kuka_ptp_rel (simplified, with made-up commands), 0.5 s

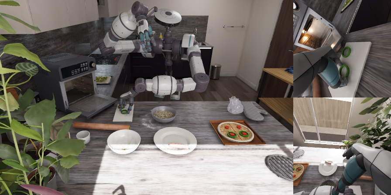R joints 110 29 -53 100 74 -96 73, 696 18 533, -6 39 -92, 100 1 -6, 119, tips 21 -14 152, 30 130 154, 6 130 155. L joints 85 19 -81 92 77 -51 -44, 675 -197 32, 34 -9 -94, 25 97 0, 31, tips 21 -23 153, 21 -94 154, 9 -54 81. Torso joints 519. Base. Camera 1805 331 737, -86 -27 -43, -30 96 0

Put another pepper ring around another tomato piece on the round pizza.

R: PTP_REL {A1 0.13, A2 -0.11, A3 -0.02, A4 0.00, A5 -0.02, A6 -0.08, A7 0.08}
L: PTP_REL {A1 4.48, A2 5.24, A3 2.52, A4 6.63, A5 3.14, A6 -3.78, A7 3.38}
L: GRIP(15.8)
L: SET_middle({middle_x 0.0, middle_y -1.2, middle_z -0.9})
